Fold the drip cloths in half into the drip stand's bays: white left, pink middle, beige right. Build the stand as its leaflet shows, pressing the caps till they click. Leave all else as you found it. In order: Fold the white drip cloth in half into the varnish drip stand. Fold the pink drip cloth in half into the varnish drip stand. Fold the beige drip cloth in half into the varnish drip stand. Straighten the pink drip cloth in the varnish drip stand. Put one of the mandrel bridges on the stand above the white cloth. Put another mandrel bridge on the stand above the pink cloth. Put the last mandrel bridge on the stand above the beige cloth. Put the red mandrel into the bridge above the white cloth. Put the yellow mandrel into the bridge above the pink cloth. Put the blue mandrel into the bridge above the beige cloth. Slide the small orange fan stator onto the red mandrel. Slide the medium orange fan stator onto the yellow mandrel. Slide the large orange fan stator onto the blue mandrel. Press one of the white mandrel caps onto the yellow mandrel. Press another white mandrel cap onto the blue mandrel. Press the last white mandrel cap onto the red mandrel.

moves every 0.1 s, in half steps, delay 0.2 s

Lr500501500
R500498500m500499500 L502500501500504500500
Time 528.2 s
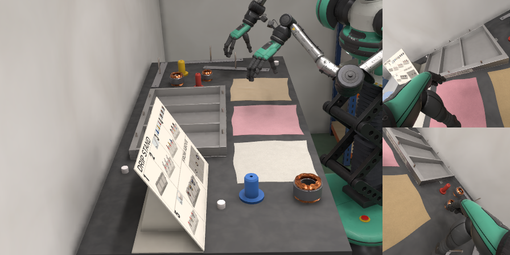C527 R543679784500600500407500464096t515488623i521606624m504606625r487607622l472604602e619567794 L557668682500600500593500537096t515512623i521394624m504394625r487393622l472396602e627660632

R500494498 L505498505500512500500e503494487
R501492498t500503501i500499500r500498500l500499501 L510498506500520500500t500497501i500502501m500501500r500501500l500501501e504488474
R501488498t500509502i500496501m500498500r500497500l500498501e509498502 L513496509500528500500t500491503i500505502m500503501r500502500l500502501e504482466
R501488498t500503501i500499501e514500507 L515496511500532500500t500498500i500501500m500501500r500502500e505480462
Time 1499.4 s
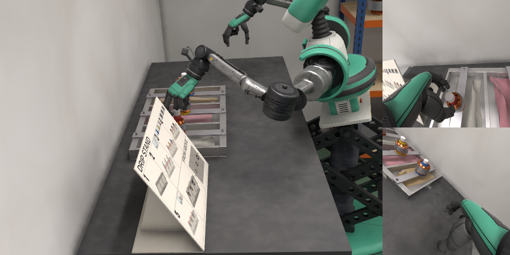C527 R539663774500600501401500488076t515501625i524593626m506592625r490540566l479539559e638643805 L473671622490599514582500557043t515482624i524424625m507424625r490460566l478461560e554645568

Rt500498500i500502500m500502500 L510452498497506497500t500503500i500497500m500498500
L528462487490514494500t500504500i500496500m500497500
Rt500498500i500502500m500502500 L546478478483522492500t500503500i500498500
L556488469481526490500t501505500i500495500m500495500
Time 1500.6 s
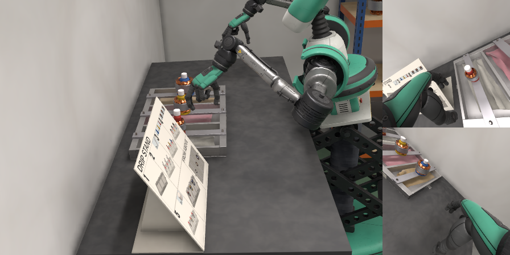C527 R539663774500600501401500488090t515494624i524599626m506599625r490540566l479539559e638643805 L500661602500600499597500522069t515495624i524411626m507411625r490460566l478461560e581649555

Rt500498500i500502500m500503500 L545500443502516500500t500502500i500498500m500498500
Rm500502500 L545500441500514500500t500506500i500493500m500494500
Rt500498500i500502500m500502500 L544500439500514500500t500502500i500498500m500498500
L542500438500514500500t500507500i500493500m500493500
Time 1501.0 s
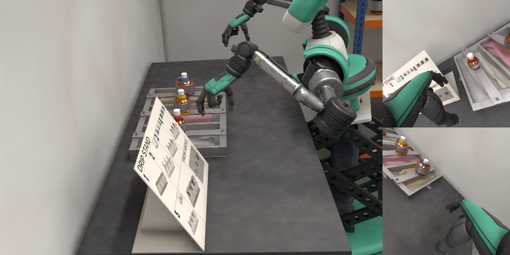C527 R539663774500600501401500488095t515492624i524602625m506602625r490540566l479539559e638644805 L510661589500600499599500511081t515501624i524405626m507406625r490460566l478461560e596656553

Rt500498500i500501500m500502500 L540502438500514498500t500502500i499498500m500497500
L535502442500512498500t500506499i499494499m500493500
Rt500498499i500502499m500502500 L531502445500512500500t500503500i500498500m500497500e529524509
R500500500 L525502454500510500500t500505499i500495499m500495500
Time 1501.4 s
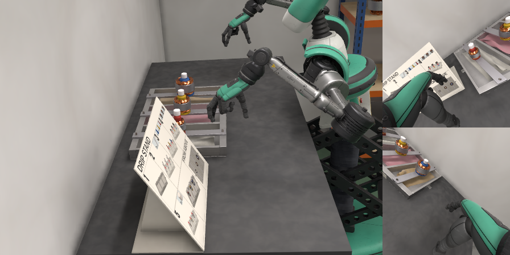C527 R539663774500600501401500488096t515491624i524603625m506604625r490540566l479539559e638643805 L518661576501600499600499500092t515506624i523399626m507399625r490460566l478461560e608661554

Rt500499500 L520502464500506500500t500501500i500499500m499499500
Rt500499500i500502500m500502500 L512498476500504500500t500503499i500498499m499497500
L507498486m500498500
Rm500501500
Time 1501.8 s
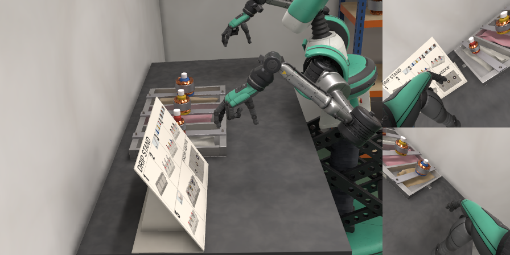C527 R539663774500600501401500488096t515488623i524605624m506605625r490540566l479539559e638644805 L522661569500600499600500495096t515510623i524396625m506396625r490460566l478461560e611664556

hold
hold
L500500500
hold
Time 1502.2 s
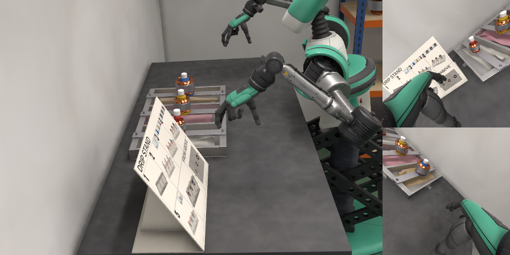C527 R539663774500600501401500488096t515488623i524604625m506606625r490540566l479539559e638644805 L523661568500600500600500495096t515513623i524394624m506394625r490460566l478461560e612664556

hold
hold
hold
hold
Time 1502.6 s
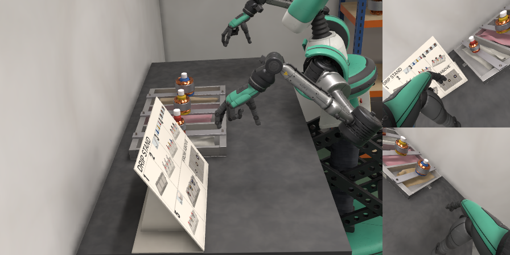C527 R539663774500600501401500488096t515488623i524604625m506606625r490540566l479539559e638644805 L523661568500600500600500495096t515513623i524394624m507394625r490460566l478461560e612664556

hold
